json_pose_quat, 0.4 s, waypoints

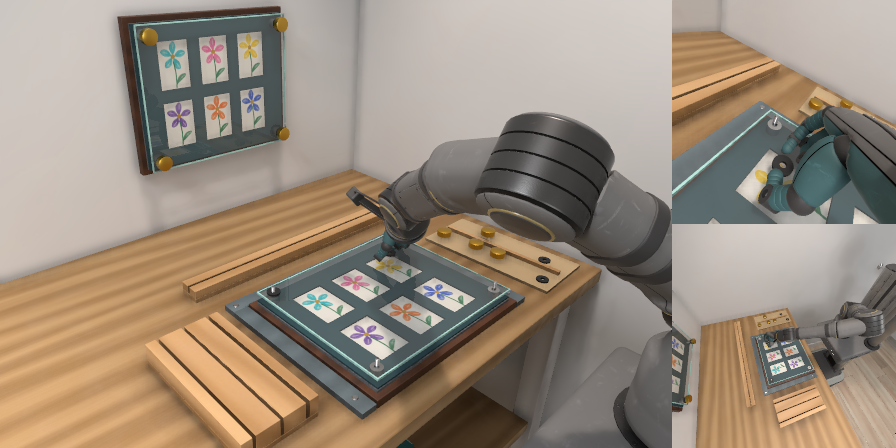R 547 -55 34, 43 5 -90, 13 -99 0, 12, tips 14 21 90, 15 55 92, 5 37 56. Base. Camera 12 585 511, 64 -62 -45, -68 -73 2
{"arm": {"position": [0.547, -0.055, 0.034], "rotation": [0.014, -0.973, -0.061, -0.223], "gripper": 0.012, "thumb": [0.014, 0.021, 0.090], "index": [0.015, 0.055, 0.092], "middle": [0.005, 0.037, 0.056]}, "base": [0.000, 0.000, 0.000]}

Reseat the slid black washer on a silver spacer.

{"arm": {"position": [0.547, -0.055, 0.053], "rotation": [0.006, -0.991, -0.083, -0.103], "gripper": 0.018, "thumb": [0.014, 0.018, 0.091], "index": [0.014, 0.061, 0.092], "middle": [0.005, 0.037, 0.061]}}
